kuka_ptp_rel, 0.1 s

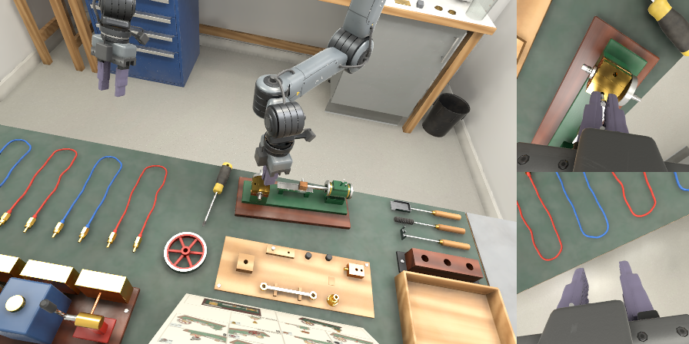R joints -25 11 9 124 -44 -69 45, 357 -280 201, 42 0 -91, 0 -100 0, 40. L joints -2 4 -25 94 69 -93 -94, 370 189 117, 0 0 -100, -77 -63 0, 8. Torso joints 785. Base. Camera 858 271 768, -60 -14 -79, -38 92 13

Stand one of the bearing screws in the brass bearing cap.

L: PTP_REL {A1 0.02, A2 -0.23, A3 0.48, A4 -0.13, A5 -0.23, A6 -0.18, A7 -0.26}
L: GRIP(0.3)
